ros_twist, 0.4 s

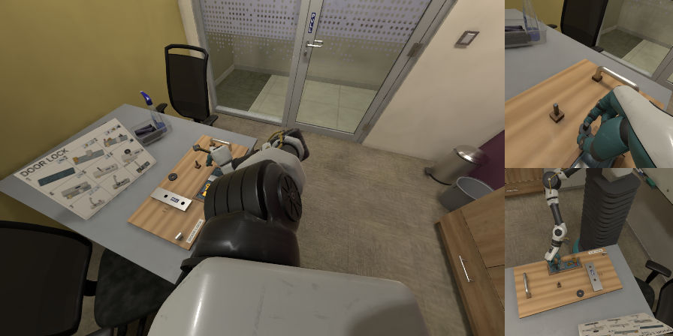R 303 -645 107, 46 5 -89, 13 -99 0, 7, tips 15 31 124, 16 60 125, 7 45 63, -10 43 55, -22 42 51. Base. Head -83 51. Camera 4 -76 796, 7 -63 -77, -99 -12 0

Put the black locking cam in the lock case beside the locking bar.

twist: {linear: {x: -0.007, y: -0.004, z: -0.001}, angular: {x: 0.01, y: 0.00, z: 0.00}}
gripper: {position: 0.000}
thumb: {thumb_x: 0.000, thumb_y: 0.000, thumb_z: 0.000}
index: {index_x: 0.000, index_y: 0.000, index_z: 0.000}
middle: {middle_x: 0.000, middle_y: 0.000, middle_z: 0.000}
ring: {ring_x: 0.000, ring_y: 0.000, ring_z: 0.000}
little: {little_x: 0.000, little_y: 0.000, little_z: 0.000}
cmd_vel: {linear: {x: -0.003, y: -0.003}, angular: {z: 0.004}}
head: {pan: 0.00, tilt: 0.00}
